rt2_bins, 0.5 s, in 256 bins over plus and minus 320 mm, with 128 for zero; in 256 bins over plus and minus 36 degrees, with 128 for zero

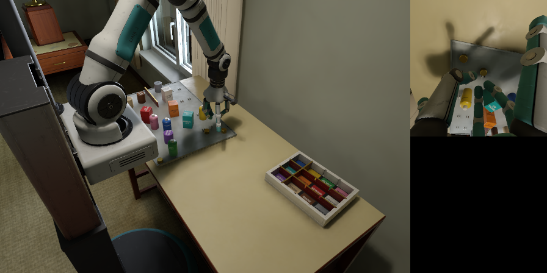R 524 119 112, -3 2 -100, -70 72 4, 20, tips 0 -18 147, 112 -37 129, 11 15 147, -11 14 147, -111 -36 131. Base. Camera -44 -661 799, 43 64 -64, 83 -55 0

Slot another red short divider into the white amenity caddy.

0 114 184 131 136 135 189 222 128 128 128 128 128 128 128 128 128 128 128 128 128 128 128 128 128 128
